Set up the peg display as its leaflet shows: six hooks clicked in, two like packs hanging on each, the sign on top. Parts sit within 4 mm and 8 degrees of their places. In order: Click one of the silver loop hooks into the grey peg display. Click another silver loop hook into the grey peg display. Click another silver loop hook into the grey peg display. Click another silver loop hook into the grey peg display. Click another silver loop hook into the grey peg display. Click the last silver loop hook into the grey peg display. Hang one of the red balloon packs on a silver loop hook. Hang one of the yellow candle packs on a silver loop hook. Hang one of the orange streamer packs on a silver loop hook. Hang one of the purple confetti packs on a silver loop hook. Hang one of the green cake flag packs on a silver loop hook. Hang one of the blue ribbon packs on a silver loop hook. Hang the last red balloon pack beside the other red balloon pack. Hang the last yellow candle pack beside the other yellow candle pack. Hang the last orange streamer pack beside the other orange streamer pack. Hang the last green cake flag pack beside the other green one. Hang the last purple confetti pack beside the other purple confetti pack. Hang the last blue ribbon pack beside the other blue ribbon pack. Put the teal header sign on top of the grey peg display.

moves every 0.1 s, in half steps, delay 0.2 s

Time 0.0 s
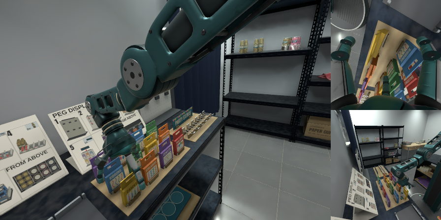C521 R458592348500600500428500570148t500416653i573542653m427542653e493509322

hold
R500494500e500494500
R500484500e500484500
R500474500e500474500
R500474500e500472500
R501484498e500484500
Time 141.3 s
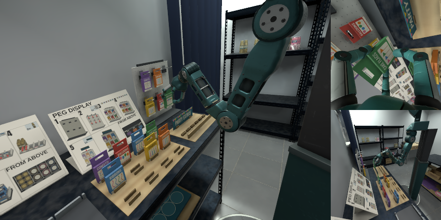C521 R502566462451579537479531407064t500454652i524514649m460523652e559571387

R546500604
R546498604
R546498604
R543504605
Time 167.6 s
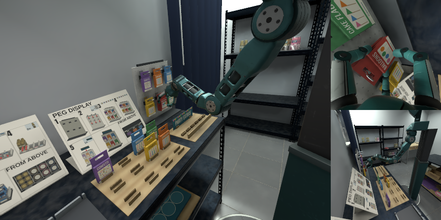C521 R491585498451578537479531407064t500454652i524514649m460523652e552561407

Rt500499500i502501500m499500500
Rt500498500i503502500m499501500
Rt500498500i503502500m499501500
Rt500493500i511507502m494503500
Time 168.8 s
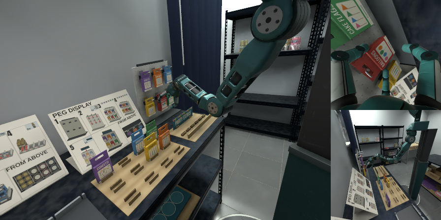C521 R494583495451579537479531407089t500447652i545526652m454527653e553563405

R521452416
R502468399
R488484391
R480494388
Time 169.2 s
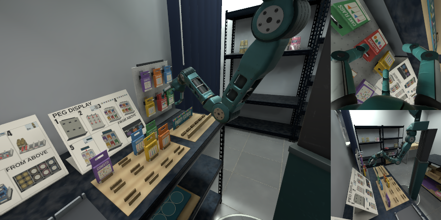C521 R501572481450578538478531408089t500447652i545526652m454526653e557567398

R477498389
R475500391
R473502390
R473502390
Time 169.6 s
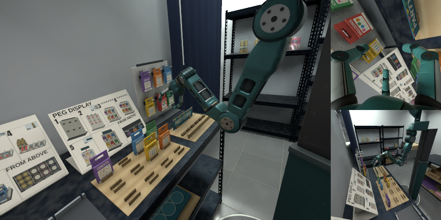C521 R497570458451578538478531408089t500447652i545526652m454526653e559572386

R474500388
R474500388
R475502391
R475502391
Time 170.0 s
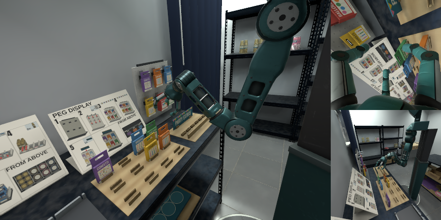C521 R492570434451578538478531408089t500447652i545526652m454526653e562574376

R473502390
R474504388
R473508390
R475518397498500499500
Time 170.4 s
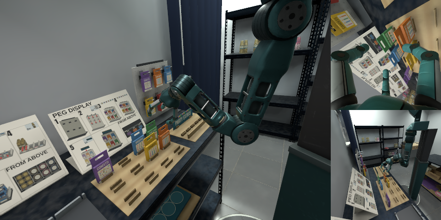C521 R486571409451578538478531408089t500447652i545526652m454526653e561574368

R478532408
R485554436
R492572466
R498570487
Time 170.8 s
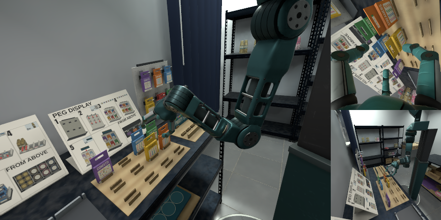C521 R482576391451578538478531408089t500447652i545526652m454526653e559574364

R499554496
R500530500
R500512500
R500502500
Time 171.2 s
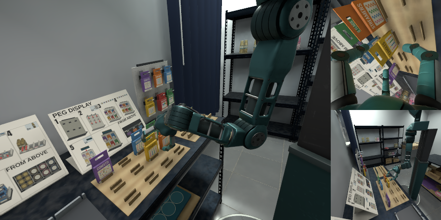C521 R481589388451578538478531407089t500447652i545526652m454526653e564575364

hold
hold
R494514504
R489532509
R486544510501500498500
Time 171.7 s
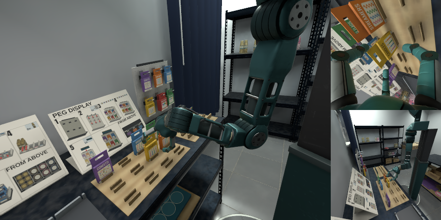C521 R481590388451578538478531407089t500447652i545526652m454526653e565575364

R486546510t500502500i498499500m501499500
R487540508t500507500i494496500m506496500
R492532506t500507500i495497500
R497518503t500504500i495497500m505497500
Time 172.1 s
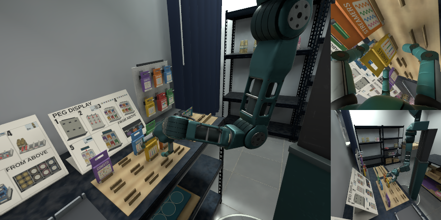C521 R478598390451579538479531407088t500448652i545526652m454526653e565575365

Rt500507499i491495499m510494499
R500502500t500511498i486492497m515491497
hold
Rt500515498i490494498m516491497
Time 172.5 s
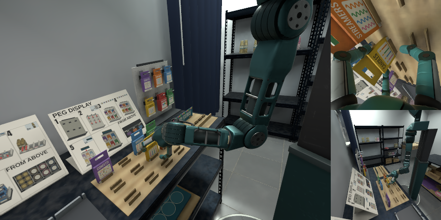C521 R477602391451579538479531407077t500453652i538522652m458524653e565575365

Ri495497499
R500500500t500514498
R500486500
R500466500
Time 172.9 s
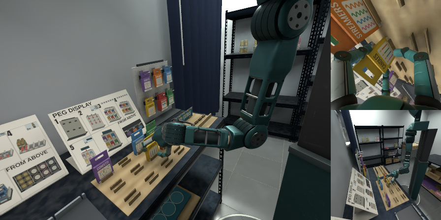C521 R477602391451579538479531407064t500454652i525514649m459523652e565575365

R500440500499500502500
R502422501
R501406503
R500396506
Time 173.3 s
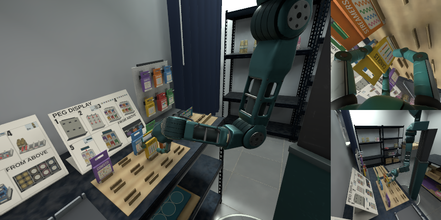C521 R478593391451579538479531407064t500455652i524514649m459524652e563574365

R503402528
R507418555
R513440582
R516464600
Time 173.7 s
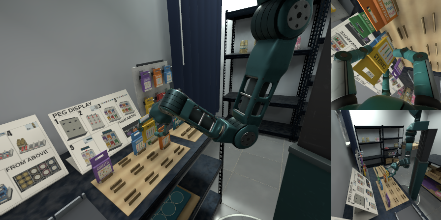C521 R478573395451579537479531407064t500455652i524514649m459524652e554572365

R516482606
R515492608
R516498606
R517500607502502501500
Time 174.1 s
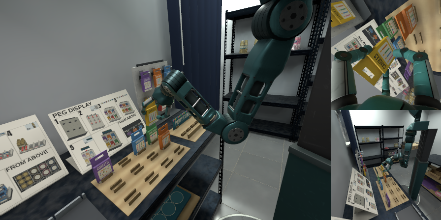C521 R481566413451579537479530407064t500455652i524514649m459524652e552572370

R517502607
R517502609
R513504607
R511510609
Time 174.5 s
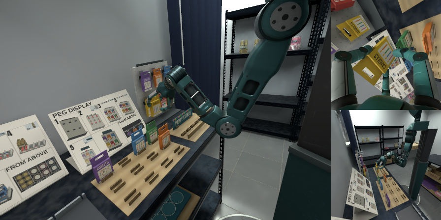C521 R484566436451579537478531407064t500455652i524514649m459524652e552571379

R504522598
R495534585
R483550564
R473564544
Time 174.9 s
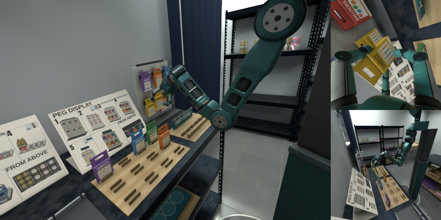C521 R487569460451579538478531407064t500455652i524514649m459524652e551568390

R472560527
R476548515
R485528508
R494512500
